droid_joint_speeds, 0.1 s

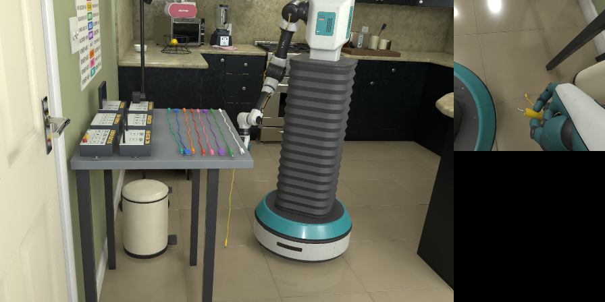R joints -13 13 57 33 -36 -6, 148 -308 523, -42 25 -87, 88 -14 -46, 0, tips 10 61 113, 16 82 108, 6 46 74, -10 41 66, -22 39 60. Torso joints 415. Base. Camera 2174 383 1338, -87 -36 -34, -40 92 6

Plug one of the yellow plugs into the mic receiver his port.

[0.00, 0.11, 0.08, 0.29, -0.17, 0.00, 1.00, 0.000, 0.000, 0.000, 0.000, 0.000, 0.000, 0.000, 0.000, 0.000, 0.000, 0.000, 0.000, 0.000, 0.000, 0.000, 0.000, 0.000, 0.000, 0.00]
